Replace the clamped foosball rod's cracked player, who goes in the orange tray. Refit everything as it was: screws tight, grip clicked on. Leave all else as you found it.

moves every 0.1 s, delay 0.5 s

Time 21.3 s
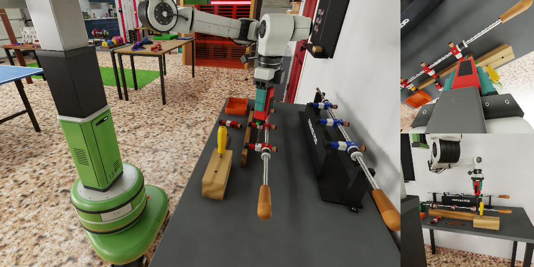C530 R553571417500600500442500419046e548522499

R506499504500494499500
hold
R501498500500499500500
hold
hold
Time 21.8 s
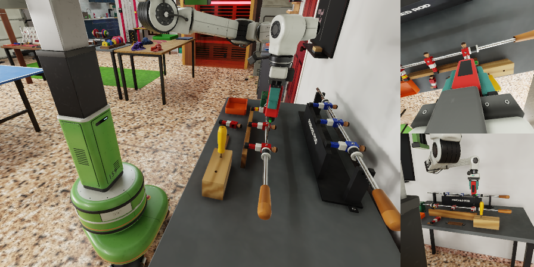C530 R562572424500600500469500405046e546522504

R499503500
R498506500
R499507501
R499507501
R500507500
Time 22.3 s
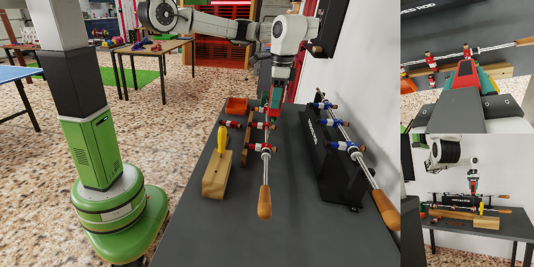C530 R564572424500600500473500404046e546523504

R499506499
R500505500
R500507500
R500508500
hold
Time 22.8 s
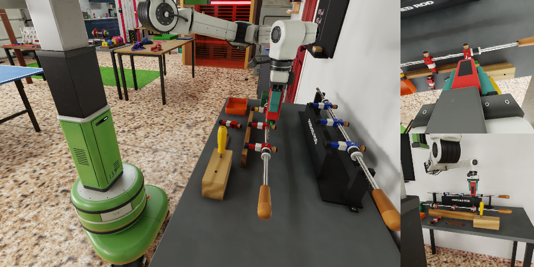C530 R563576425500600500473500404046e545525505

hold
hold
hold
hold
R500508500
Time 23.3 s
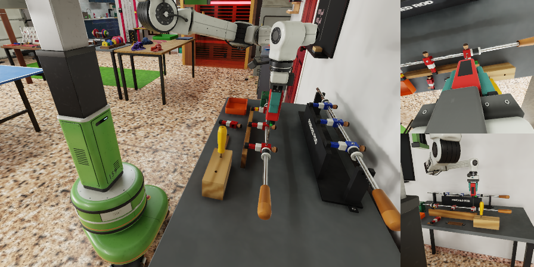C530 R563576424500600500472500404046e545525505

hold
R500508500
hold
R500507500
hold
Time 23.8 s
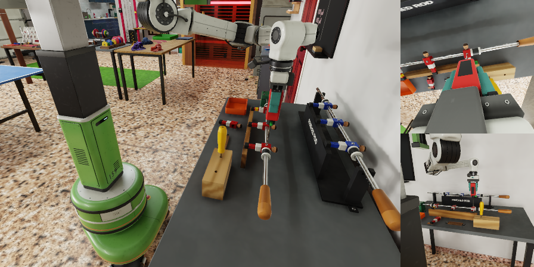C530 R563576424500600500472500404046e545525505

hold
hold
R499507500
hold
R500507500
